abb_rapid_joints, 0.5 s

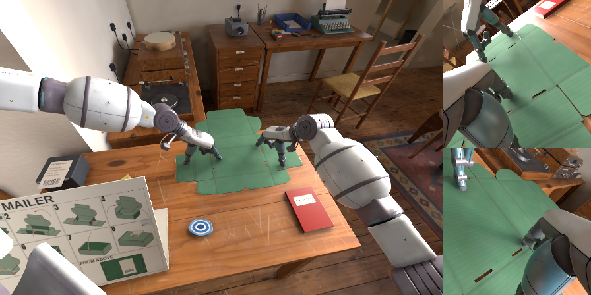R joints 69 15 -55 80 58 -64 -21, 754 115 798, 0 0 -100, 39 92 0, 85, tips 19 -14 151, 20 127 153, 9 54 93. L joints 108 73 -118 109 -85 24 152, 590 343 798, 0 0 -100, -61 79 0, 83, tips 23 13 152, 21 -128 153, 8 -54 93. Torso joints 479. Base. Head 29 49. Camera 184 35 1440, 58 32 -75, 48 -88 0
T_ROB_R: MoveAbsJ [69.4,15.1,-54.6,80.1,57.6,-63.9,-21.2], vmax, fine, tool0;
T_ROB_R: g_MoveTo 84.6;
T_ROB_R: Set_thumb [18.7,-14.2,151.5];
T_ROB_R: Set_index [20.1,127.5,153.2];
T_ROB_R: Set_middle [8.6,54.1,93.4];
T_ROB_L: MoveAbsJ [107.6,73.3,-118.1,108.7,-84.7,24.1,152.1], vmax, fine, tool0;
T_ROB_L: g_MoveTo 83.3;
T_ROB_L: Set_thumb [22.8,12.7,152.3];
T_ROB_L: Set_index [20.9,-127.8,153.2];
T_ROB_L: Set_middle [8.2,-54.2,92.9];
Set_torso [479.3];
Set_base [0.0,0.0,0.0];
Set_head [28.6,48.5];

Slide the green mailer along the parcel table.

T_ROB_R: MoveAbsJ [62.4,17.4,-55.4,95.4,40.2,-67.1,3.2], vmax, fine, tool0;
T_ROB_R: g_MoveTo 86.5;
T_ROB_R: Set_thumb [24.2,-13.9,152.5];
T_ROB_R: Set_index [22.8,132.3,152.3];
T_ROB_R: Set_middle [8.4,54.0,94.2];
T_ROB_L: MoveAbsJ [102.6,75.9,-112.0,102.9,-62.5,34.3,117.3], vmax, fine, tool0;
T_ROB_L: g_MoveTo 87.4;
T_ROB_L: Set_thumb [20.6,15.0,151.6];
T_ROB_L: Set_index [21.6,-131.8,152.0];
T_ROB_L: Set_middle [8.2,-54.2,92.7];
Set_torso [478.1];
Set_base [-0.1,0.1,0.0];
Set_head [28.4,48.4];
